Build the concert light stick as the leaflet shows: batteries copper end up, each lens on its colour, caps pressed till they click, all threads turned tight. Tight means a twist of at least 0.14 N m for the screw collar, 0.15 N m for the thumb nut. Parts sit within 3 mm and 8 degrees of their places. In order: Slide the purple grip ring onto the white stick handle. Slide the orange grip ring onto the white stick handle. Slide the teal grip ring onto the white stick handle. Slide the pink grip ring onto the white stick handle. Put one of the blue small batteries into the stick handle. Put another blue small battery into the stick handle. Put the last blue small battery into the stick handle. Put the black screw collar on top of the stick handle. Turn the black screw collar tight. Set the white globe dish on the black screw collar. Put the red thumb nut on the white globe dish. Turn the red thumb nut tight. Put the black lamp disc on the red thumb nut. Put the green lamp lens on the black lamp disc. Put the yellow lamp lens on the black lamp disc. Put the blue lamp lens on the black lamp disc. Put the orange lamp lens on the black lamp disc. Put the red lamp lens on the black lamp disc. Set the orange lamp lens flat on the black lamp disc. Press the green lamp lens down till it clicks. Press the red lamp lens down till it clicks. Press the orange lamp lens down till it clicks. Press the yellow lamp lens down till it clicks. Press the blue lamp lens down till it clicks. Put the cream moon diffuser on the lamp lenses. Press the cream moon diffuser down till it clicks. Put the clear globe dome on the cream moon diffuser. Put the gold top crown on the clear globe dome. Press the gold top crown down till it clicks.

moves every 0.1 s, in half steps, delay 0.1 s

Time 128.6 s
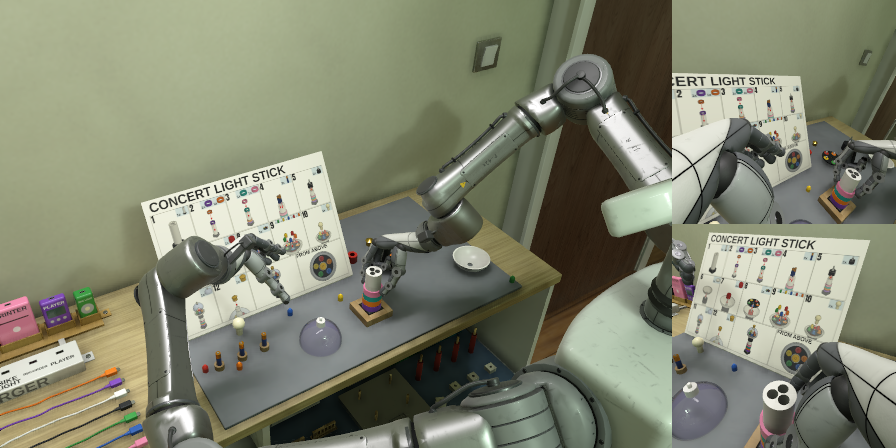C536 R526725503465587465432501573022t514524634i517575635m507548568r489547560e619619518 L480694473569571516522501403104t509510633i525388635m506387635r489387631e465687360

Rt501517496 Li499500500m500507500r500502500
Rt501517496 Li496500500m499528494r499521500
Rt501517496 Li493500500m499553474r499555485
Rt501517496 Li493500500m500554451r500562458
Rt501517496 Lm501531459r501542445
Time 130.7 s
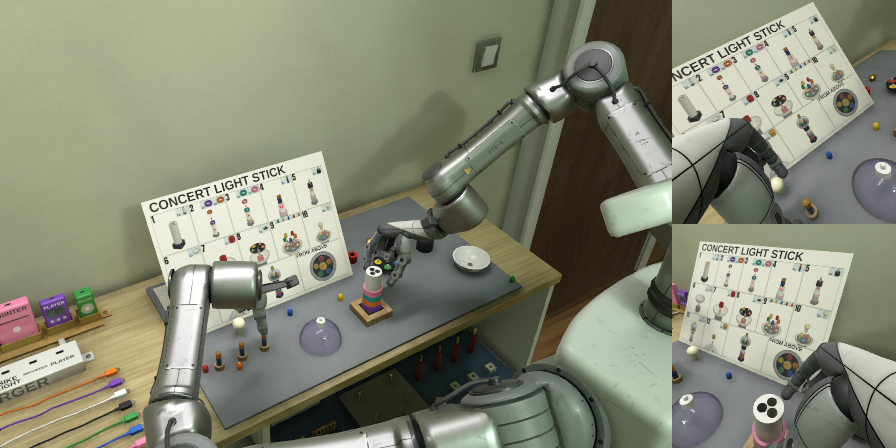C536 R530717505464587466435502576033t513516634i517584635m507546575r489544566e622610515 L468719469515598509536504407029t513482634i517421636m506453580r489457571e463676354

R578456548492490510500r500500503 L493526497494494521500t501492500i499506499
R585466551489488511500 L498512499t500496499i501508498
R585466551490488513500m500500501r500500501 L503502499499500504500t502479494i504525492m500500498r500499498
R584466549490488513500 Lt500499500i500500501m500499500r500499500
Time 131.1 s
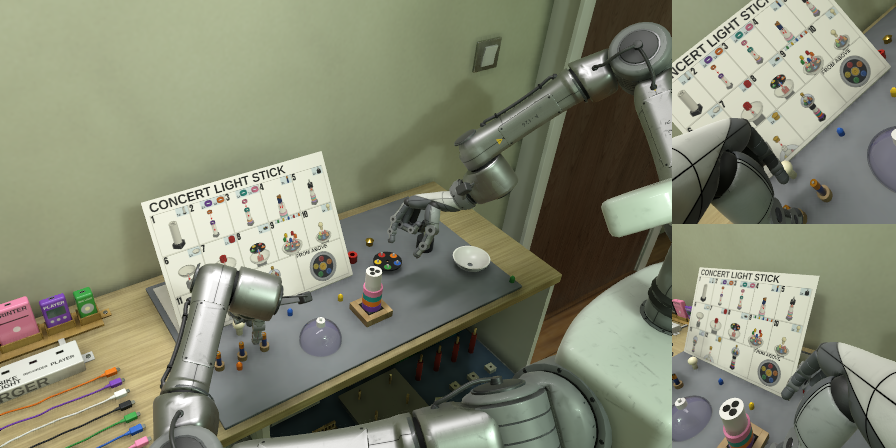C536 R544706515461582459429502571033t513517634i517585635m507547579r489543571e641602515 L465726468499600505539505408016t515473634i516429635m507453580r489457571e463676355

R584466549489488511500 Lt499500500i499497501
R582468548490488509500 Lt499507503i498487504m500500501
R576468547490488509500e555504496 L501498498
R561476537491490507500e543508500
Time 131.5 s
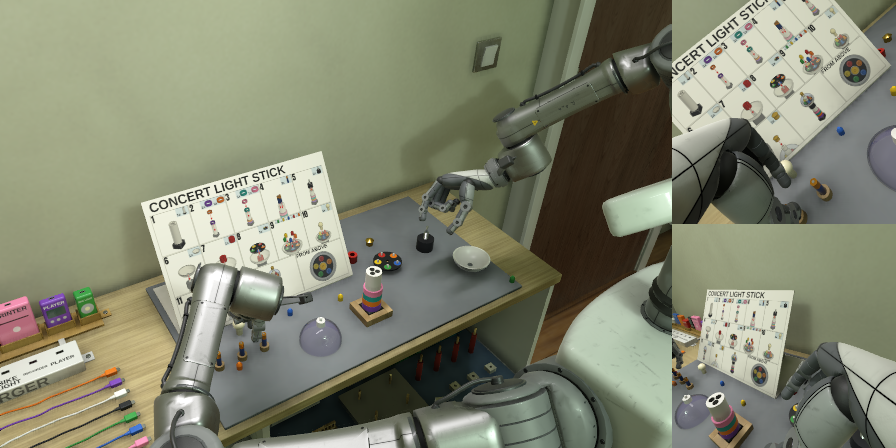C536 R562698526458575449423500564033t513517634i517585635m507547580r489543571e659600513 L465726467498600505539505408010t515469633i517433635m507452580r489456571e463676355

R542484523493494506500e523506501
R522490511e506504500
R506496502500498500500e497502501
R501498498
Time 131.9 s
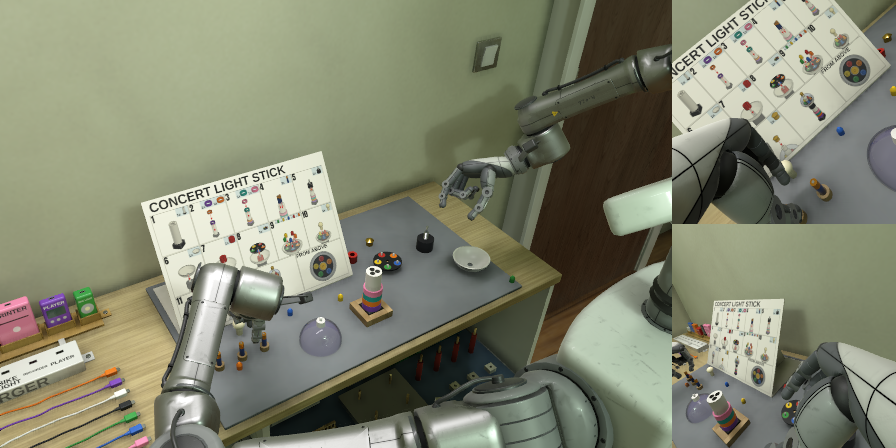C536 R572694532457570444420500561033t513517634i517585635m507547580r489543571e666601513 L465726468498600505539505408013t515470635i517429636m507453580r489456571e463676355

hold
hold
hold
R501498498
R499498497
